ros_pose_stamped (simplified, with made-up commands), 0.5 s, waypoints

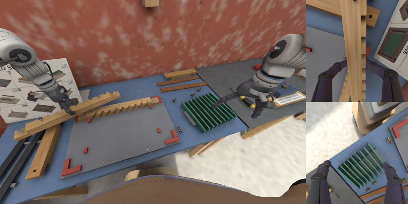R 307 -361 190, 0 0 -100, 42 91 0, 126, tips 0 -74 146, 0 74 147. L 452 371 109, 0 0 -100, 88 48 -1, 38, tips 0 27 145, 0 -28 146. Base. Camera 99 -7 530, 64 -7 -76, -10 -99 0
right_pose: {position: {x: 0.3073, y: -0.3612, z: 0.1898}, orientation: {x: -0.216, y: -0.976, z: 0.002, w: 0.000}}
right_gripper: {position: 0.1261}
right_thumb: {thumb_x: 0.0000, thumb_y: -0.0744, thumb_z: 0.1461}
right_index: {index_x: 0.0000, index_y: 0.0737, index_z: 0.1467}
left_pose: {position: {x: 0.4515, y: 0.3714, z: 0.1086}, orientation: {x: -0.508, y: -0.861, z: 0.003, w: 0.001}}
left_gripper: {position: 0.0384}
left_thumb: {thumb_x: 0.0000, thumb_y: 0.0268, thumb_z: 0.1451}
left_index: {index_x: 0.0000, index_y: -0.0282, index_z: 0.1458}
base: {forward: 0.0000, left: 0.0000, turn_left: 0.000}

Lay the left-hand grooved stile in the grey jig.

right_pose: {position: {x: 0.3072, y: -0.3614, z: 0.1897}, orientation: {x: -0.209, y: -0.978, z: 0.001, w: 0.000}}
right_index: {index_x: 0.0000, index_y: 0.0736, index_z: 0.1467}
left_pose: {position: {x: 0.4515, y: 0.3710, z: 0.1099}, orientation: {x: -0.508, y: -0.861, z: 0.003, w: 0.001}}
left_gripper: {position: 0.0242}
left_thumb: {thumb_x: 0.0000, thumb_y: 0.0029, thumb_z: 0.1361}
left_index: {index_x: 0.0000, index_y: 0.0077, index_z: 0.1309}
base: {forward: -0.0391, left: 0.0322, turn_left: 0.181}
